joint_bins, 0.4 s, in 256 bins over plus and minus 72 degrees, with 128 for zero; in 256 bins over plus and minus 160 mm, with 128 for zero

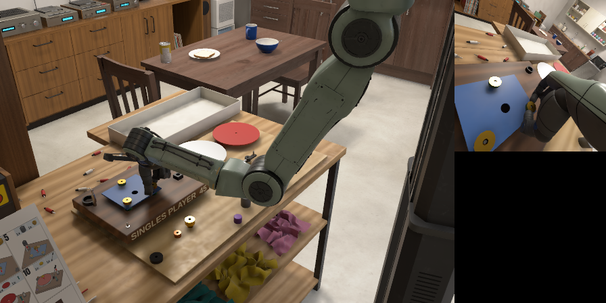R joints 2 19 83 -36 -92 74, 628 -132 77, 0 0 -100, 17 -99 0, 11, tips 23 34 129, 24 75 130, 8 54 76, -14 52 67. Torso joints 734. Base. Camera 56 831 869, 28 -81 -52, -94 -33 0

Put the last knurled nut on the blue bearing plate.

127 131 133 127 120 124 43 127 124 128 127 133 128 128 128 133 129 126 134 128 128 128 128
